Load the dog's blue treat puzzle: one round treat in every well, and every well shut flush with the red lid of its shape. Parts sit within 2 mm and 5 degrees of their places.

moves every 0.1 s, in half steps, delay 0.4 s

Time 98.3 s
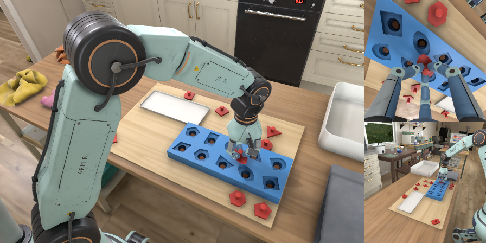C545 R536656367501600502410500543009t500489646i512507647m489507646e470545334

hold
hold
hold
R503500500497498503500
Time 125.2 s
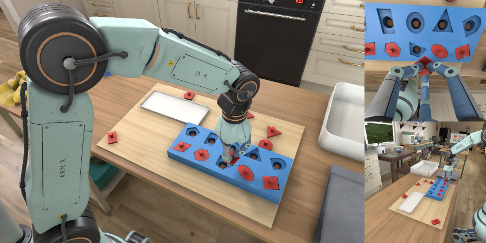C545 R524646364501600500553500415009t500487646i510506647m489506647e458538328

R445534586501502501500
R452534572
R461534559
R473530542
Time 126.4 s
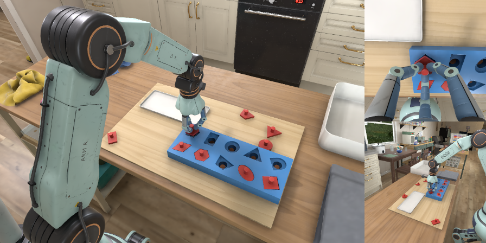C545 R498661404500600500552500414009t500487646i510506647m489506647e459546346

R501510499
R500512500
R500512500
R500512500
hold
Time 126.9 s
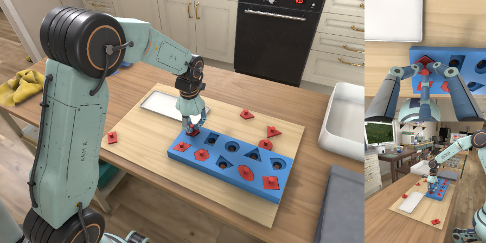C545 R498661404501600501553500415009t500487646i510506647m489506647e459546346

hold
hold
Rt500502499i497498499m503499499
R500498500t500499500i499500500m501500500
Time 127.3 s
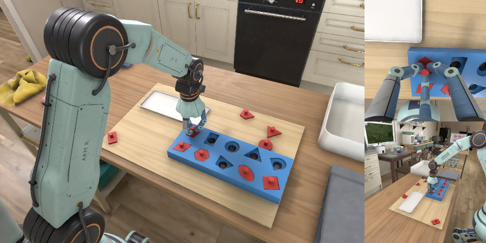C545 R498664404501600500553500415009t500487646i510506647m489506647e460547347

Rt500498500i502501500m498501500
Rt500496500i504502500m496502500
Rt500490499i510506499m491505499
Rt500490500i511506500m490506500
Ri508505500
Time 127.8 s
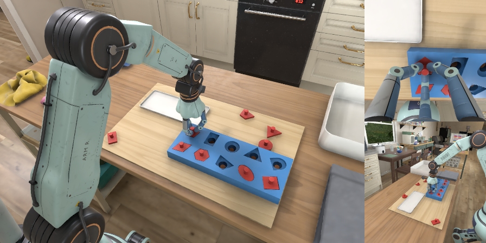C545 R498664404501600500553500415010t500486647i511506647m488506647e460547347

R500498500
R500486500m499501500
R501472501
R512462505
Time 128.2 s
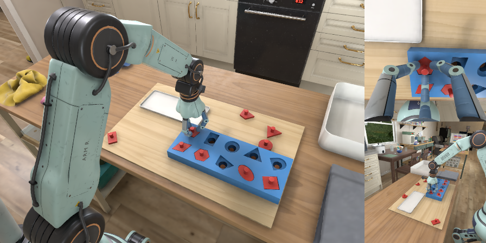C545 R498664404501600500553500415028t500477646i519511647m481511646e460547347

R529458514
R556468527
R580484539
R591500545
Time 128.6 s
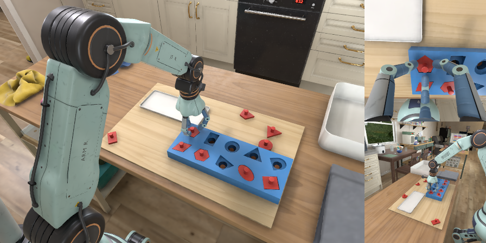C545 R498661404501600501553500415036t500475646i523513647m477513647e459546346

R592510546501500499500
R590516543
R590520543
R590524543
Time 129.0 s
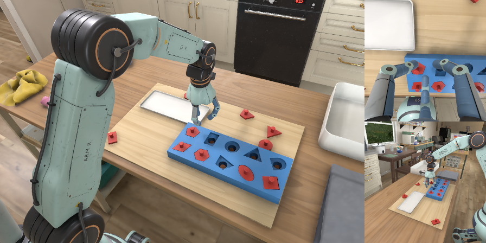C545 R509654410500600500553500415036t500475646i523513647m477513647e463549348

R585526542
R573524537
R562520531504500499500
R547516523
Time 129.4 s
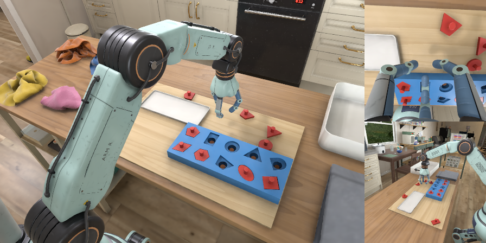C545 R529657420500600501553500415036t500475646i523513647m477513647e476563358

R532512515501500499500
R515506508
R505502503
hold
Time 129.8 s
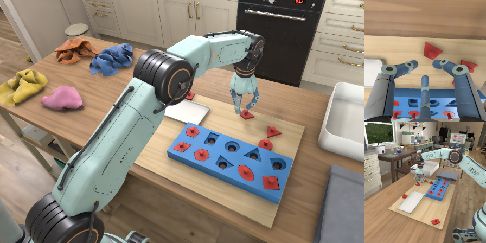C545 R545662428500600501553501415036t500475646i523513647m477513647e487581365

hold
R500510500t500505500i495497500m504497500
R500520500
R500528500t500505500i495497500m505497500
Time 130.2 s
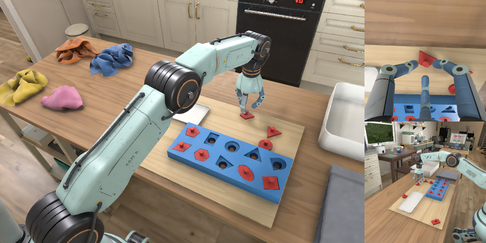C545 R550663430501600502553501415036t500475646i523513647m477513647e490587366

R500528500t500505500i495497500m505498500
R500524500t500505500i495497500m505498500
R500516500t500505500i495497500m505497500
R500508500t500505500i495497500m505497500
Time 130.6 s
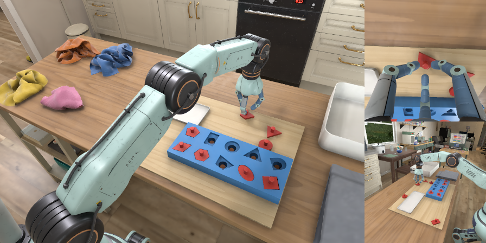C545 R550666430501600502553501415027t500479646i519511647m481511647e490588366

Rt500505500i495497500m505497500
Rt500505500i495497500m505497500
R500498497t500501499i497498498m503498498
R494486487t500504497i493496495m507496495
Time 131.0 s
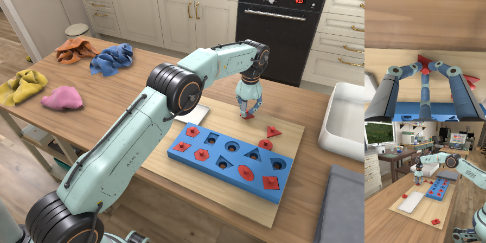C545 R550671430501600502553501415015t500485647i513508647m486508647e491589367

R486474469
R473464446i494497497m506497497
R463464426500498500500
R458466414500496500500
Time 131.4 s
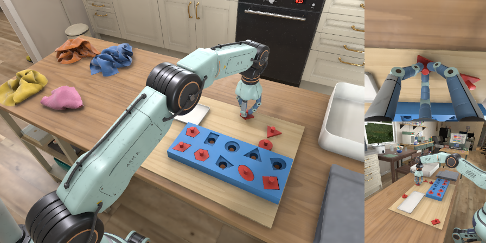C545 R550671429501600502553501415010t500487647i511506647m489506647e491589367

R458472411
R456476408499496501500
R457478410499496501500
R457482410499496501500
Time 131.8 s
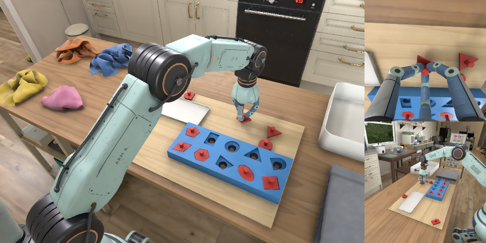C545 R544663416501600503554501416009t500488646i511506647m489506646e485572360

R457486410499496501500
R456490408499496501500
R457496413497496500500
R463504426496496501500
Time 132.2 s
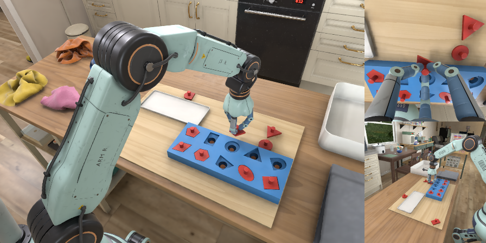C545 R535658396502600503556502417009t500488646i511506647m489506647e476555347

R471510437497496503500
R481518458
R490520477
R495514491
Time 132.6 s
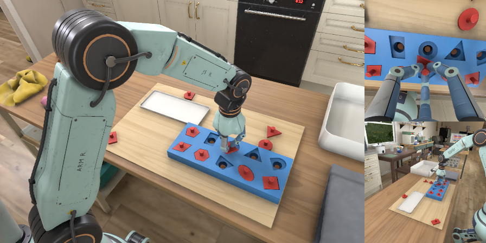C545 R525657377502600503559501419009t500488646i511506647m489506647e466544337

hold
hold
R500500500
hold
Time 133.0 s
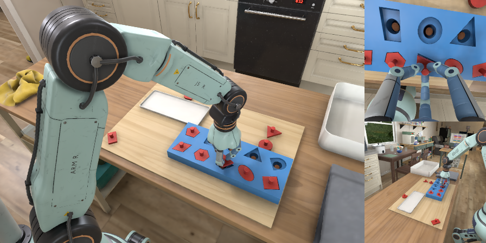C545 R521660369501600502560501420009t500488646i511506647m489506647e464542333

R500504500500500497500
R501506501500500494500
R500508500499500496500
R500512500
R500514500
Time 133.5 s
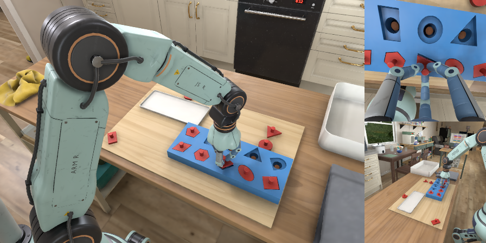C545 R521661369501600502560501420009t500488646i511506647m489506647e464542333

R500512500
hold
hold
hold
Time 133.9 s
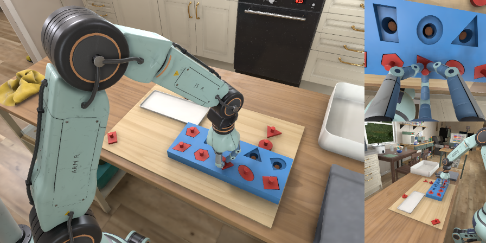C545 R522663369503600501560499420009t500488646i511506647m489506647e464542334

Rt500503499i495498498m504497498
R500498500t500501499i498499499m501499499
Rt500499500i501500500m499501500
Rt500497500i503502500m497502500
Rt500495500i505503500m496503500
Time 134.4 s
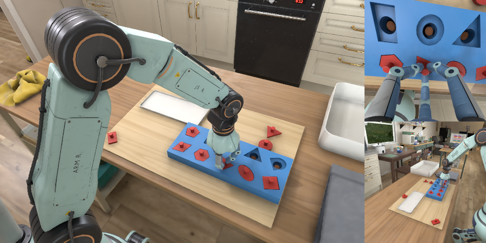C545 R522664369503600501560499420009t500488646i511506647m489506646e465542334

Rt500488500i511507500m490506500
hold
R500498500i506504500
R500486500
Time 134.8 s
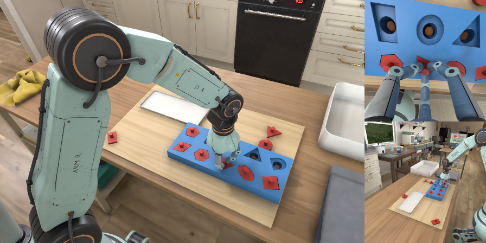C545 R522664369503600501560499420012t500486646i512507647m487507647e465542334

R501472501
R511458506500494500500
R526454514499484501500
R554464530499474501500
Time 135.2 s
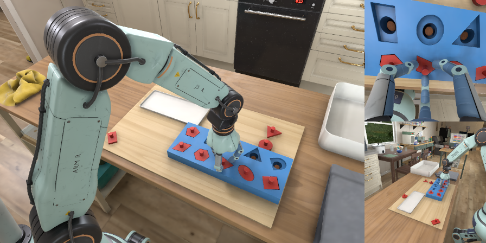C545 R522664369503600501560499420035t500475646i522513647m478513647e464542334

R575480543499468501500
R586498549500462503500
R588512550500458503500
R588522550500456500500
